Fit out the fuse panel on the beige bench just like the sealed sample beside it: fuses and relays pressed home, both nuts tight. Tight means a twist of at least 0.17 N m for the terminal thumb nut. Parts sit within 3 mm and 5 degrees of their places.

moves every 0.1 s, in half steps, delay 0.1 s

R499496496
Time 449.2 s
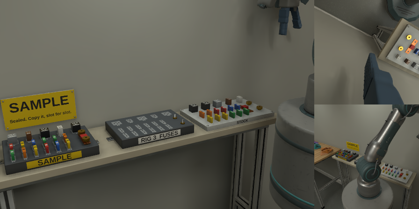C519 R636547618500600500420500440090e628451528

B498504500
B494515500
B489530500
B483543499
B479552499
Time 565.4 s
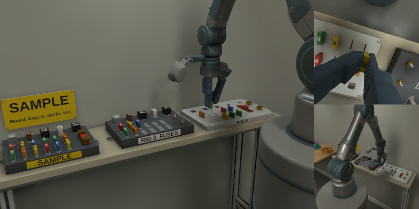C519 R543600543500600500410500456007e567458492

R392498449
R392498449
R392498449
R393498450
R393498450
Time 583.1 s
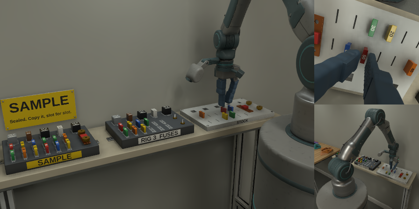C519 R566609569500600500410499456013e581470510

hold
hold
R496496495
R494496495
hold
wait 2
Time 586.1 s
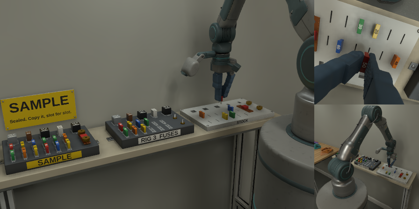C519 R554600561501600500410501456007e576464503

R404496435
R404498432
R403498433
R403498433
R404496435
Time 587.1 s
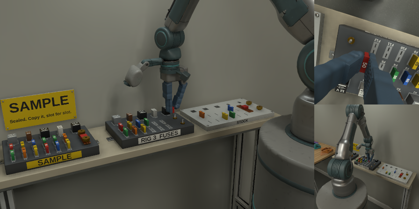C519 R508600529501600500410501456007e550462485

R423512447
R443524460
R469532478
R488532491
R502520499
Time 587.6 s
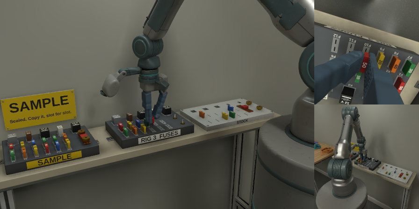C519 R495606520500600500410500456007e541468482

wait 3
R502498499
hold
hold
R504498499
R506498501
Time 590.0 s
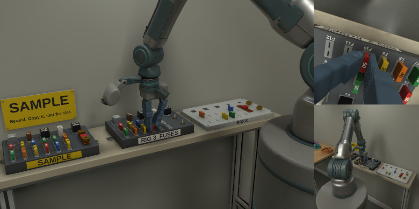C519 R495612521500600500410500456007e539471484

R502498499500500500510
R502496499500500500506
hold
hold
hold
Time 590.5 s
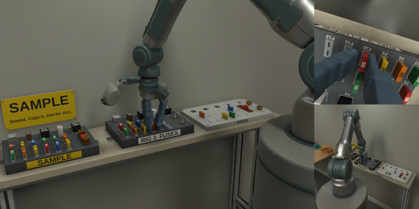C519 R495612521500600500410500456013e539471484

hold
hold
hold
R500460497
R502428499
R512434503
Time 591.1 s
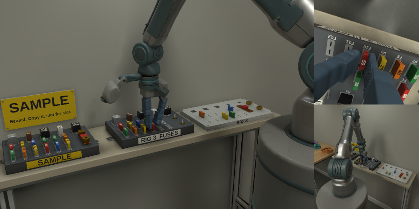C519 R495603521500600501410500456013e542466481

R531474512
R559498526
R583500538
R599496543
R602496543
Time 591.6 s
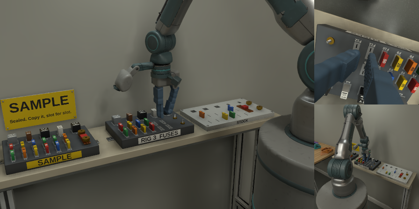C519 R512602529500600500410500456013e551462485

R601498542
R599498543
R601498542
R601498542
R601498542
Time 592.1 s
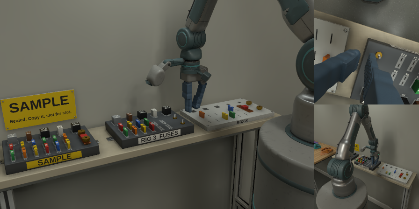C519 R538602540499600500410499456013e564459492

R599498543
R599498543
R599500543
R598508541
R594520539
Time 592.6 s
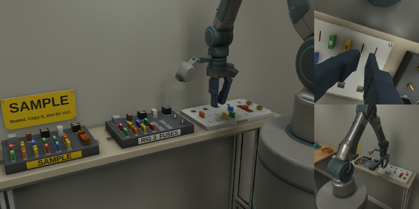C519 R560603551499600500410499456013e578460499

R576530531
R552532523
R526520511
hold
hold
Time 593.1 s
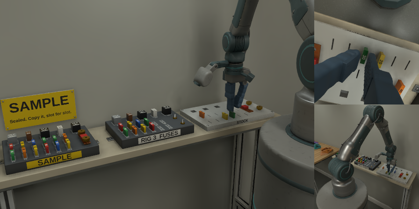C519 R572609557500600500410500456013e584464505

hold
hold
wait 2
R498496497
hold
hold
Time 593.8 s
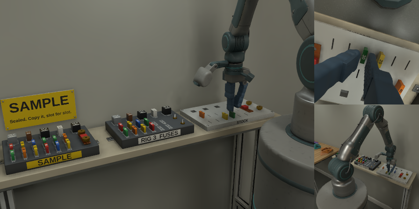C519 R572609556500600500410500456013e583464505

hold
R499502496
R499510496
R500528497
R502540499
R504532499
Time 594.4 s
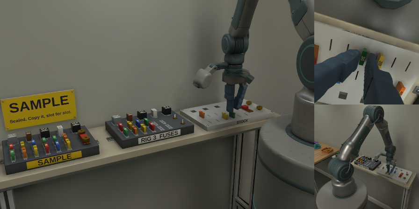C519 R572613556500600500410500456013e583467508

R504514499500500500500
hold
hold
R499498498
R499498498500500500487
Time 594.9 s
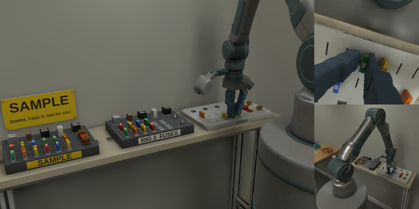C519 R572616556500600500410500456013e583469509

hold
R500498497
hold
hold
hold
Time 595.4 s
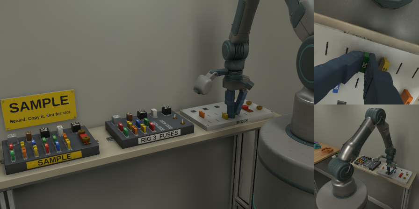C519 R572616556500600500410500456007e583469510

hold
hold
R500452497
R495412496
R469408488
R439442478
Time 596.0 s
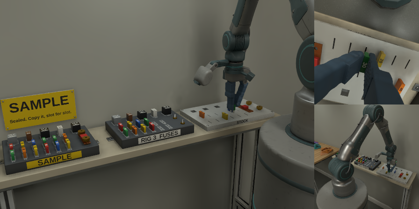C519 R570604556500600500410500456007e583461502

R412474473
R401490471
R397496469
R394496469
R394498469
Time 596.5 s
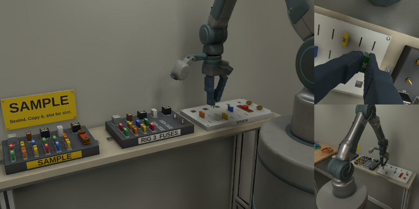C519 R546600549501600500410501456007e571460496

R396498468
R396498468
R396498468
R397498469
R397498469
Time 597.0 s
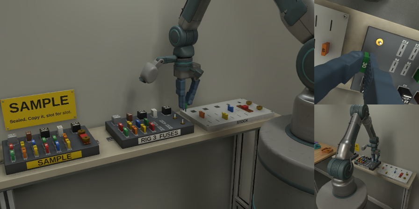C519 R517601540501600500410501456007e557463491

R398498471
R404500472
R425512476
R448524484
R475532494
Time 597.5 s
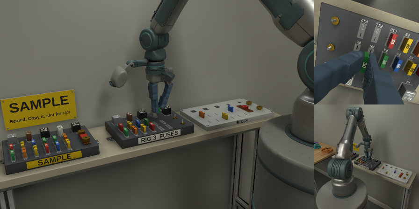C519 R498603534501600500410501456007e545469488

R493532498
R502520499
hold
hold
hold
hold
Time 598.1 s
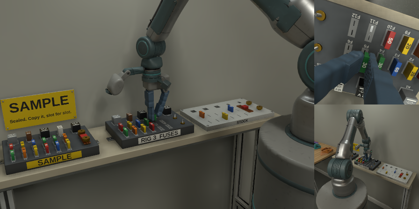C519 R497608534500600500410500456007e543472490

R504498499
R506498501
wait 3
R502498499
R502502499
R502508499
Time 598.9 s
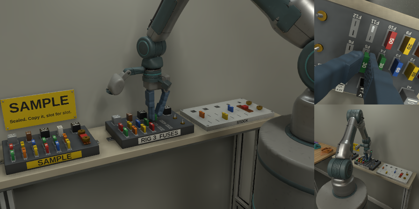C519 R497608534500600500410500456007e543472490

R502514499
R502510499
hold
hold
R502514499
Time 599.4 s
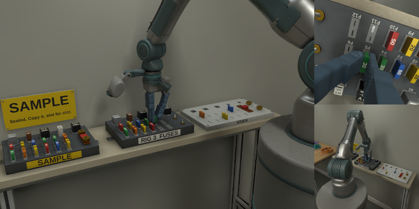C519 R497610535500600500410500456007e542473490

R502526499
R502522499
R503518498
hold
hold
R503504498
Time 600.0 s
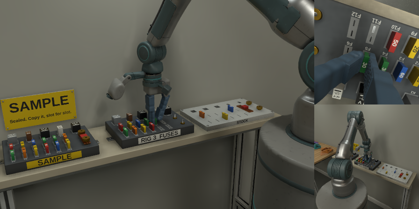C519 R497612535500600500410500456007e541475491

R503498498500500500510
R503496498500500500506
hold
hold
hold
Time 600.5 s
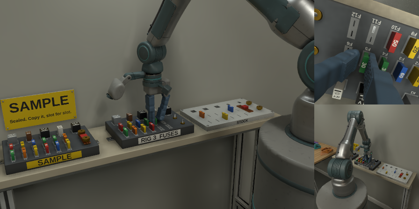C519 R497612535500600500410500456013e542474491

hold
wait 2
R499458498
R502426499
R511434504
R530474510
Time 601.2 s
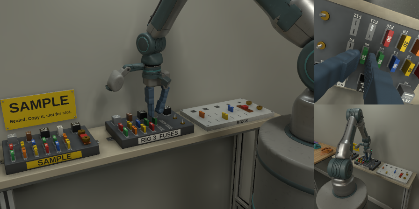C519 R498602535500600501410500456013e545468488

R558498527
R583498541
R599498546
R601498545
R601498545
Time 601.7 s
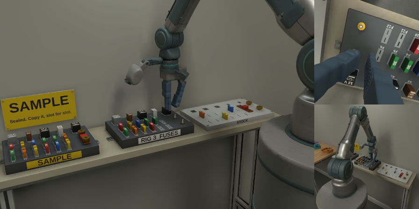C519 R517602544499600500410499456013e555466494

R599496546
R599498546
R599498546
R599498546
R599498546
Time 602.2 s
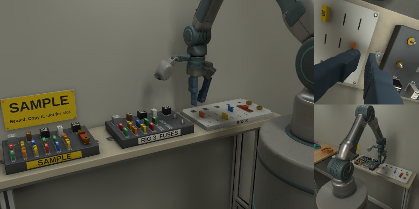C519 R542602557499600500410499456013e569465500

R598498544
R598500544
R597508543
R593520541
R575528534
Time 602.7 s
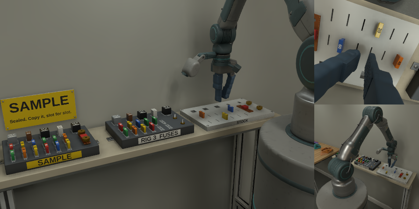C519 R566604569499600500410499456013e582467508

R552530523
R526520511
hold
hold
hold
